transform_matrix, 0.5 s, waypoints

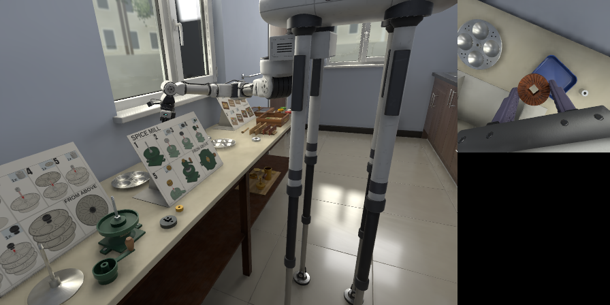R 794 90 167, 20 15 -97, 60 -80 0, 55. Base. Camera -82 1015 515, 45 -82 -36, -88 -46 -6
matrix: 0.780 0.595 0.195 0.794 0.576 -0.804 0.148 0.090 0.245 -0.003 -0.970 0.167; gripper: 0.055
base: 0.000 0.000 0.000

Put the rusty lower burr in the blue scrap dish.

matrix: 0.821 0.532 0.206 0.791 0.515 -0.846 0.134 0.032 0.245 -0.004 -0.969 0.082; gripper: 0.045
